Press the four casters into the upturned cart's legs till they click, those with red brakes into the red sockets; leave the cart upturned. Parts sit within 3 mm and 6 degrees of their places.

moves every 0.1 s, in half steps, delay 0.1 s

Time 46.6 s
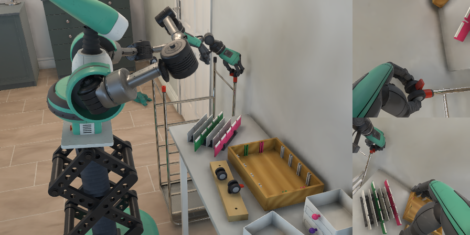C529 R512633604501600500597499523096t515488623i521606624m504606625r487607622l472604602e501598515 L569677683533587538424500565029t516477624i523433626m507434625r490457556l478458551e454646677

L501494502
hold
L500494500
Lt503455479
hold
L500496500t501465487i498519494m498517493
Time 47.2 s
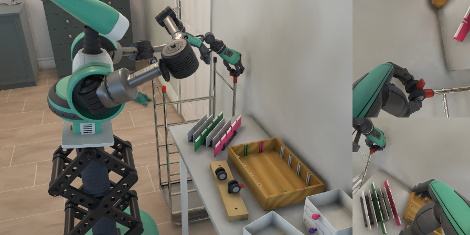C529 R513633605501600500597499523096t515488623i521606624m504606625r487607622l472604602e501598515 L569677683532587537424500565029t517477624i524433626m507434625r490457556l478458551e454646677

L500498500t500487497i499507498m499506498
L500500500t500501500i500499500m501500500
L499502498t500501500m501499500
Lt500501500i500498500m500498500
Lt500501500i500498500m500498500
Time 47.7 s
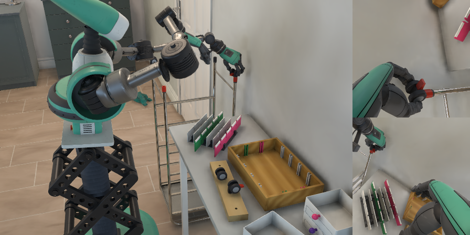C529 R513633605501600500597499523096t515488623i521606624m504606625r487607622l472604602e501598515 L569677683533587537424500565034t517480625i524431626m507432626r490457556l478458551e454646677

Lt500504499i500495499m500495499r500501501l500501501
Lt499508499i500491499m500490499r500500503l500500503
Lt499505500m499492500r500501504l500501504
Lt499501500i500496500r500501503l501503504
